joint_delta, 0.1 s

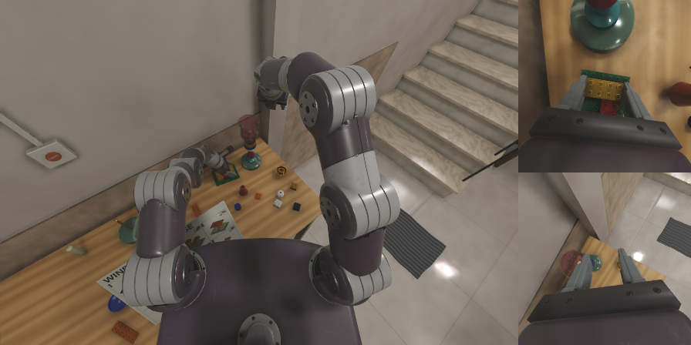R joints -19 31 7 81 148 -37 57, 616 -79 423, 52 -17 -84, -29 -96 1, 48. L joints 3 72 49 17 42 36 74, 589 127 33, 23 -39 -89, -92 -37 -8, 62. Torso joints 832. Base. Camera 12 -2 913, 53 -2 -85, -3 -100 0

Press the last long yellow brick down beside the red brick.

R500506490503501499499500 L522571419506538556478488 B500500500
